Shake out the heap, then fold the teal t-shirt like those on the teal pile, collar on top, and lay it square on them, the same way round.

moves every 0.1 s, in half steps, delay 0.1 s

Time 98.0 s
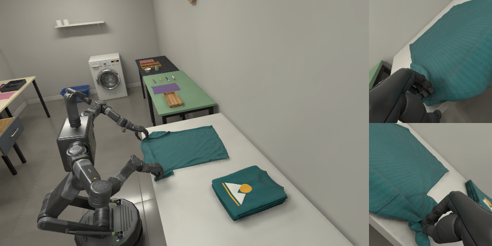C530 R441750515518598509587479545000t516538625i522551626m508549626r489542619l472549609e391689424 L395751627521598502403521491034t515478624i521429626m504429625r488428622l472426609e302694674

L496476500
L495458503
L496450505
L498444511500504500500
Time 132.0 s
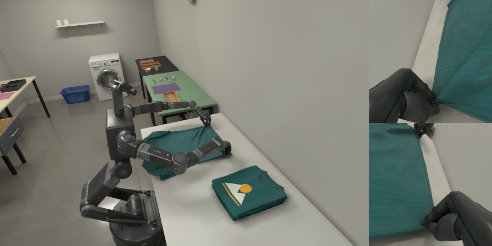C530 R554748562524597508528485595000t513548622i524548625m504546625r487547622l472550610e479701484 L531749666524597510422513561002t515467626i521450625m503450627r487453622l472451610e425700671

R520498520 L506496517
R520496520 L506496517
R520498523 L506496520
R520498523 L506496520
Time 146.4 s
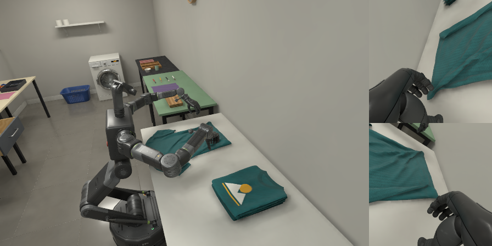C530 R528718545511599503532493595050t515514625i521579625m504579625r487580622l472582610e469685460 L502725680515599506418509557050t515486625i521421625m504421625r487420622l472419609e399688690

R453498438501504502500 L396484498496498505500
R454498439501504502500 L396486498496498505500
R454498439499504503500 L396490498497498507500
R455498441499504503500 L398490497497498507500
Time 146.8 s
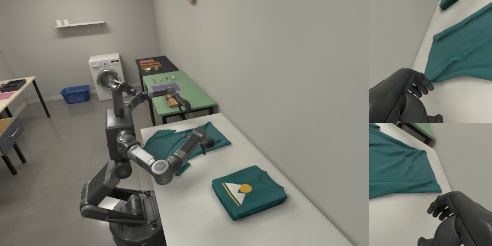C530 R519718533510599503535493593050t515514625i521579625m504579625r487580622l472582610e459685449 L481722680512599505417508555050t515486625i521421625m504421625r487420622l472419609e380687696

R459498443 L401492497496498505500
R465498453499502503500 L418496498
R473498465 L440496498
R485498481 L468498499499500503500
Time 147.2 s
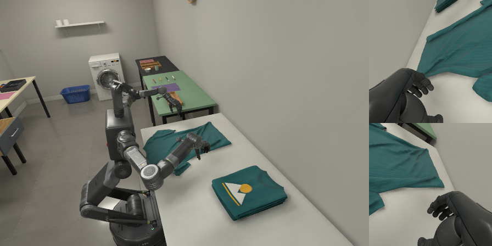C530 R510718522509600503537494593050t515514625i521579625m504579625r487580622l472582610e449684440 L461721679510599503416506553050t515486625i521421625m504421625r487420622l472419609e362684696

R496500493
hold
hold
hold
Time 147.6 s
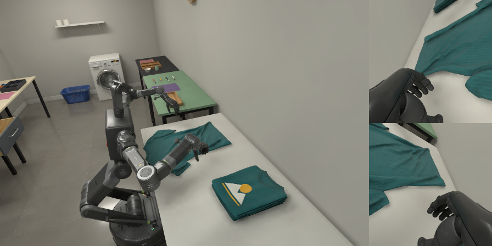C530 R508718519508600503537495593050t515514625i521579625m504579625r487580622l472582610e446683439 L457721679508600503416506553050t515486625i521421625m504421625r487420622l472419609e358683696

hold
hold
R501498502 L500500500
hold
hold
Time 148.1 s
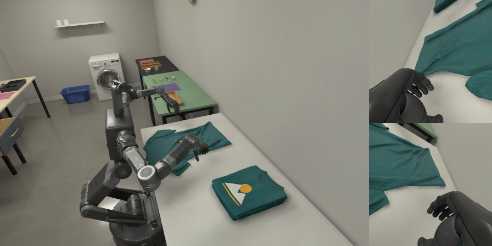C530 R509718520508600503537495593050t515514625i521579625m504579625r487580622l472582610e446683439 L458721679508600503416506553050t515486625i521421625m504421625r487420622l472419609e358683696

L500498500
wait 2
B496501500
B484504500
R496498498 B469508500
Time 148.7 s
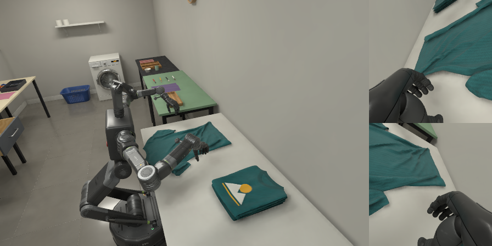C530 R509718520508600503537495593050t515514625i521579625m504579625r487580622l472582610e446683439 L458721679508600503416505553050t515486625i521421625m504421625r487420622l472419609e358683696

B456511501
B451512501
B453511501
B465508500
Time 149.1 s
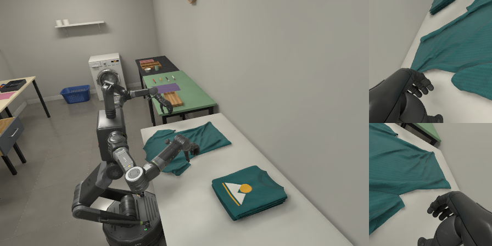C530 R491718518508600503537494593050t515514625i521579625m504579625r487580622l472582610e429683437 L440720678509600503416506553050t515486625i521421625m504421625r487420622l472419609e340683695

B481505500
hold
hold
hold
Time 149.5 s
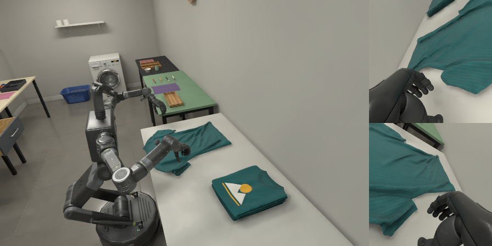C530 R481718518508600503537494593050t515514625i521579625m504579625r487580622l472582610e420684438 L429721678509600503416506553050t515486625i521421625m504421625r487420622l472419609e331684694

hold
hold
hold
hold
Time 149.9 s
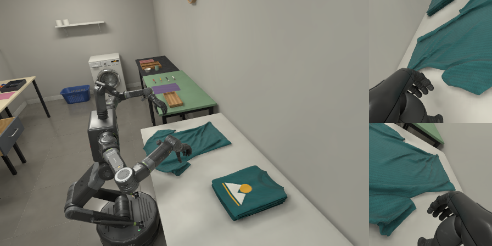C530 R482718518508600503537495593050t515514625i521579625m504579625r487580622l472582610e420683437 L431721678508600503416505553050t515486625i521421625m504421625r487420622l472419609e331683694

hold
hold
hold
R497500499t500502500i500499500r500499500l500501500 L499500498t500498500i500501500r500501500l500501500
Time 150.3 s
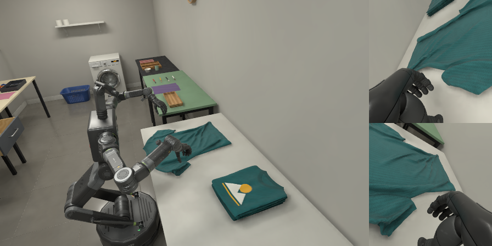C530 R482718518508600503537495593050t515514625i521579625m504579625r487580622l472582610e420683437 L430721678508600503416505553050t515486625i521421625m504421625r487420622l472419609e331683694

R494506499500496500500t500506500i500495500m500495500r500495500l500496500 L496504491500504500500t500494500i500505500m500505500r500505500l500505500
R490514499498492501500l500490500 L493512481501508502500r500506500
R484524501499486503500t500505500i500495500m500495500r500495500 L488522467499514503500i500505500m500505500l500504500
R478532502499480503500t500504500i500495500m500495500r500495500l500497499 L486530459499520503500t500495500m500501500
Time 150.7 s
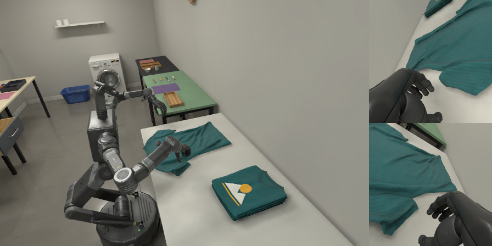C530 R480720518508600502534495594040t515519625i521575625m504575625r487575622l472576610e419684437 L430723675508600503417505556041t515481625i521425625m504425625r487425622l472423609e331684694

R475536502498478504500i500498500m500499500l500499500 L484534453499522503500t500499500m500501500
R475536502498478504500t501515496i500492498m500496499 L484534453500522504500
R477538501498476504500t500502500i500498500m500499500l500499500 L485536455499524506500
R477538501498474504500t500512497i500493499m500496499 L485538458499526506500
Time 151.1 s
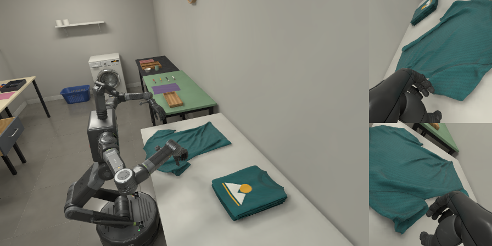C530 R476727519505600502519497598026t516528623i521569624m504571625r487571622l472573610e419685437 L426730666505600502427503568037t515479625i521427625m504427625r487426622l472424609e332685694

R479538501498474504500t499494502i500502501m500500501 L487538461499528506500
R482538502498474504500 L488536467499528506500
R487536501498474504500i500504501 L492532477499526506500
R491536501498474504500 L494532483499524503500
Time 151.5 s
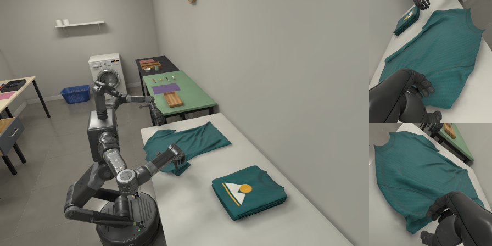C530 R472736519502600501501499600029t515525624i521569625m504571626r487571622l472573609e420687438 L424737659502600500441501581038t515479625i521427625m504427625r487426622l472424609e335687694

R494532499499482503500 L496530491499518503500
R497530499499490503500 L498528497499510503500
R497528499 L500524500500504500500
R500526500 L500524500
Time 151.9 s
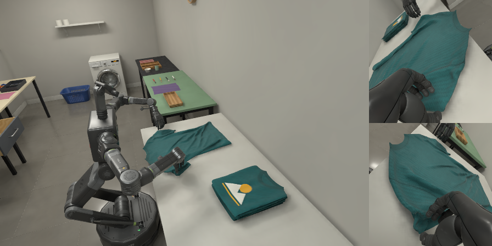C530 R471742519500600500490500599031t515524625i521570626m504571626r487571622l472573609e423689440 L423744657500600500450500587038t515479625i521427625m504427625r487426622l472424609e339690694

R499526498 L500524500
R500528500 L497524499
R499528498 L499524498
R499526498 L499524498
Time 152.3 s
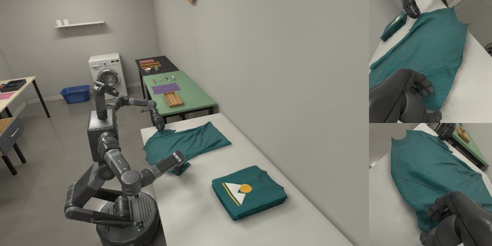C530 R471748519499600500490500599031t515524625i521570626m504571626r487571622l472573609e423691440 L423749657500600500450500587038t515479625i521427625m504427625r487426622l472424609e339691694

R500520500 L500520500
R498516501 L500512500
L498506501
Rm499500500
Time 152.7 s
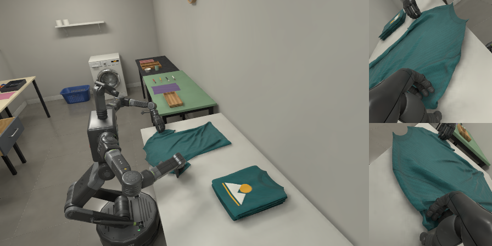C530 R471752519500600500490500599031t515524625i521570625m504571625r487571622l472573609e424692441 L424752657501600500450501587037t515479625i521427625m504427625r487426622l472424609e339692694

L498502501501500502500
Li500499500
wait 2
Rt500502500i501499500m500499500r500498500l500499500 Lt500499500i500501500r500502500l500502500
Rt500506500i500495500m501495500r500494500l500495500 Lt500495500i500505500m500504501r500506500l500505500
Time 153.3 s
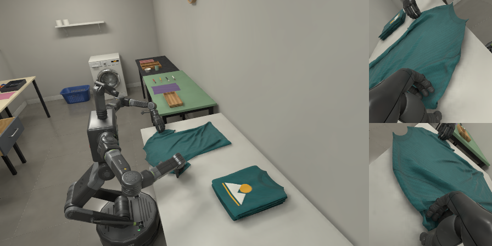C530 R471752519500600501490499599031t515524625i521570625m503570625r487571622l472573609e423692441 L423752657501600500450500587038t515479625i521427625m504427625r487426622l472424609e340692694

Rt500506500 Ll500505500
Rt500506500i500495500m500495500r500494500l500495500 Lt500495500i500505500m500504500r500506500l500505500
Rt500505500i500494500m500495500r500494500l500495500 Lt500495500i500505500m500505500r500506499l500505500
Rt500505500i500494500m500495500r500494500l500495500 Lt500495500i500505500m500505500r500506499l500505500
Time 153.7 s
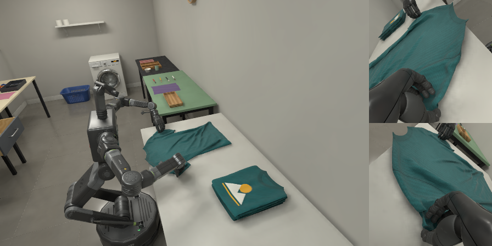C530 R471752519500600501490499599019t515530625i521566626m504565625r487564622l472567609e423692441 L424752657501600500450501587028t515474625i521432625m504431625r487433622l472430609e340692694

Rt500505500i500494500m500495500r500494500l500495500 Lt500495500i500505500r500506500l500505500
Rt500506499i500493499m500495500r500494500l500495500 Lt500495500i500505500m500504501r500505500l500505500
Rt500506499i500493499m500495500r500494500l500495500 Lt500495500i500506500m500504501r500505500l501505500
Rt500505500i500493500m500495500r500494500l501495500 Lt500495500i500506500m500505500r501506500l501505500
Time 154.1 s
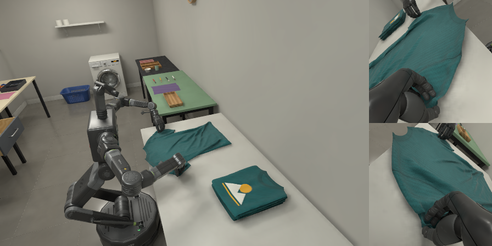C530 R471752519500600501490499599007t515536625i521559626m504558625r487557622l472561609e423692441 L424752657501600500450501587017t515469625i521437626m504436625r487440622l472436609e340692694

Rt500504500m500495500r500494499l501495500 Lt500495500i500506500m500505500l500505500
Rt500505500i500493500m500495500r500494499l500495500 Lt500495500i500506500m500505500r500505500l500505500
Rt500508499m500494499r500495500l500495500 Lt500494499i500507499m500504500r500505500l500505500
Rt500509499i500497499m500493499l500495500 Lt500494499i500507499m500505500r500505500l500505500
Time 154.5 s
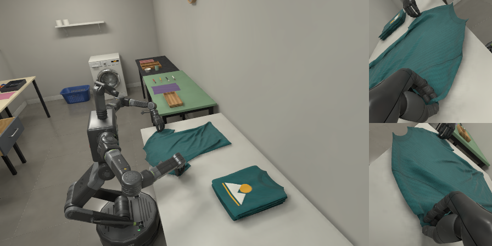C530 R471752519500600501490499599002t515538626i521555627m504555626r487549621l472555609e424692441 L424752657501600500450500587005t515463625i521444626m504442625r487446622l472442609e340692694

Rt500504499i500498499m500493499l500495500 Lt500494499i500507499m500504500r500506500l500505500
Rt500509497i500493498m500496498 Lt500493500i500507499m500504501l500505500
Rt501517494i499490496m501495497 Lt500498499i500502499m500505500l500505500
Rt502524491i499488495m501494496 Lm500505500
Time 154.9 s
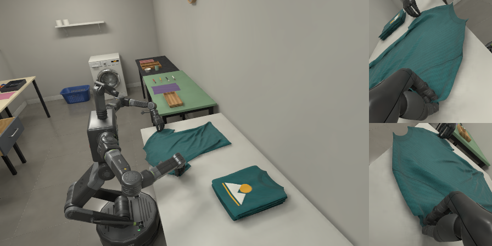C530 R471752519500600500490500599000t515537626i521551626m503552626r487547622l472549609e423692441 L424752657501600500450500587002t515463626i522447626m504446626r487452622l472449609e340692694

Rt502524491i498487495 Lt500493498i499505498m500501499
Lt501485496i499509497m500502498
Lt502479494i499512497m500503498
Lt502476492i499514495m500504498
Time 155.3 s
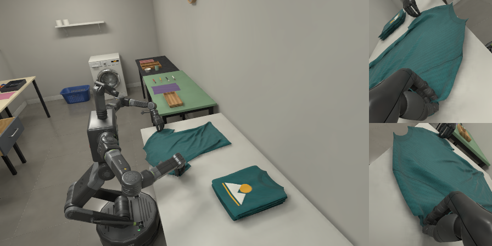C530 R471752519500600500490500599000t514538626i520551626m504552626r487547622l472549609e423692441 L423752657501600500450500587000t515463626i521447626m504448625r487453622l472451609e340692694

hold
Lm501505498
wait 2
R501498497 L497498499t502476491
R499494498 L496494500
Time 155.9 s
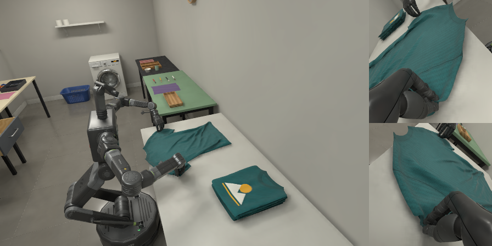C530 R471752519500600500490500599000t514538626i520551626m504552626r487547622l472549609e423692441 L423752657500600500450500587000t515462626i523449626m504448625r487453622l472451609e340692694

R495488496 L494488502
R492482495 L492482503
R489482490 L489482505
R485486488 L484486508
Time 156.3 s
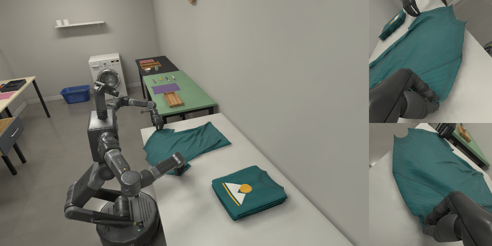C530 R470750518500600500490500599000t514538626i520551626m504552626r487547622l472549609e423692440 L422750658500600500450500587000t514462626i523449626m504448625r487453622l472451609e338691694

R484492486 L481492512
R484494486 L480494510
R483496485 L480496510
R483498485 L479496511
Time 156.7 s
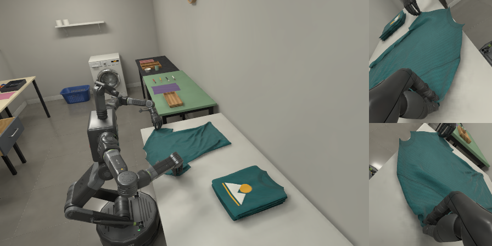C530 R467748515500600500490500599000t514538626i520551626m504552626r487547622l472549609e420690438 L419748660500600500450500587000t514462626i523449626m504448625r487453622l472451609e335690694

R483498485 L479498511
R486498485 L481498512
R488498489 L485500510
R490498492 L488498508
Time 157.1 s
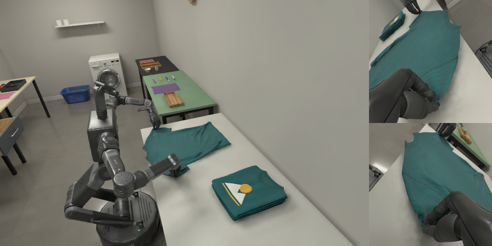C530 R464748513500600500490500599000t514538626i520551626m504552626r487547622l472549609e416688436 L415748662500600500450500587000t514462626i523449626m504448625r487453622l472451609e331688694

hold
hold
L500500500
hold
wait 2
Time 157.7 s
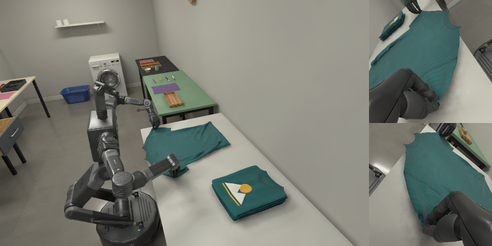C530 R463748512500600500490500599000t514538626i520551626m504552626r487547622l472549609e415688435 L414748663500600500450500587000t514462626i523449626m504448625r487453622l472451609e330687694

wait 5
R498486501499500498500
R498470504497500499500
R494450509494500499500
R493438514493500500500
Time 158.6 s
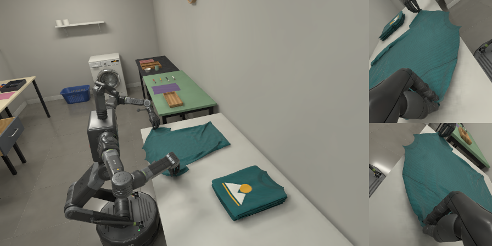C530 R463744512500600499490501599000t514538626i520551626m504552626r487547622l472549609e415687435 L414748663500600500450500587000t514462626i523449626m504448625r487453622l472451609e330687694

R491432520493500500500
R491434523493500500500e518488510
R490436528493500500500
R487436532493500500500
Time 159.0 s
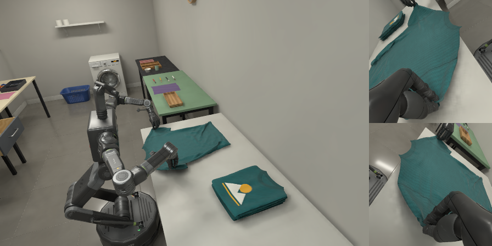C530 R461732516501600494490506599000t514538626i520551626m504552626r487547622l472549609e417686436 L414748663500600500450500587000t514462626i523449626m504448625r487453622l472451609e330687694

R488440536490500499500
R487444539490500499500
R488446544492500498500
R486448545493500500500
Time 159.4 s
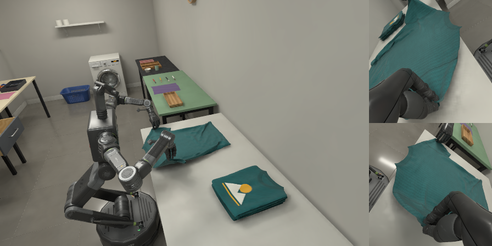C530 R458720523501599488490513599000t514538626i520551626m504552626r487547622l472549609e424684440 L414748663500600500450500587000t514462626i523449626m504448625r487453622l472451609e330687694

R485448547493500500500
R485450550491500501500
R483456551492500498500
R482462554492500498500e547478551
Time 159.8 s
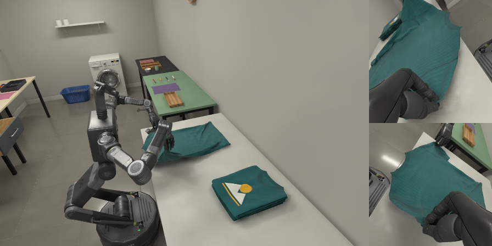C530 R456710533501598482490518598000t514538626i520551626m504552626r487547622l472549609e434682448 L414748663500600500450500587000t514462626i523449626m504448625r487453622l472451609e330687694

R480468558492498498500e547472558
R478474562490500499500
R477478565490500499500
R477484565491500501500
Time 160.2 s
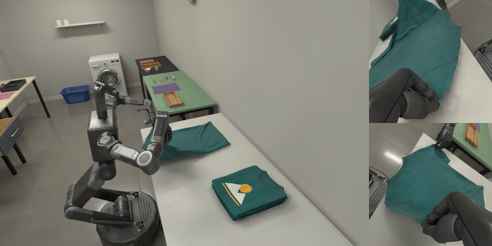C530 R452704545503597475490525596000t514538626i520551626m504552626r487547622l472549609e443677460 L414748663500600500450500587000t514462626i523449626m504448625r487453622l472451609e330687694

R477488565492500498500
R478492566492500498500
R477500565492500498500
R477506565493500500500
